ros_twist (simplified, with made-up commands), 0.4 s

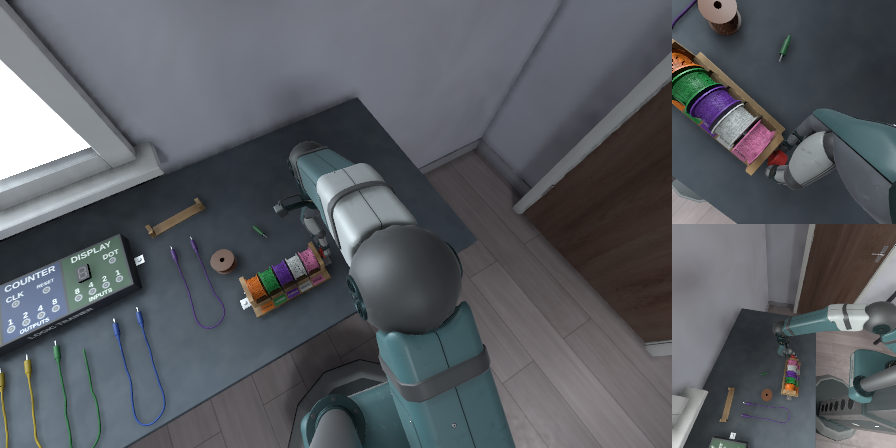R 22 508 53, 12 -75 -65, -14 63 -76, 11, tips 17 28 124, 15 63 125, 6 44 63. Base. Head 72 63. Camera -40 234 735, 14 43 -89, 95 -32 0

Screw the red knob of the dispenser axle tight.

twist: {linear: {x: -0.002, y: 0.001, z: -0.003}, angular: {x: -0.72, y: -0.04, z: -0.04}}
gripper: {position: 0.000}
thumb: {thumb_x: -0.001, thumb_y: -0.021, thumb_z: 0.009}
index: {index_x: -0.003, index_y: 0.020, index_z: 0.010}
middle: {middle_x: 0.000, middle_y: 0.000, middle_z: 0.000}
cmd_vel: {linear: {x: 0.000, y: 0.000}, angular: {z: 0.000}}
head: {pan: 0.00, tilt: 0.00}
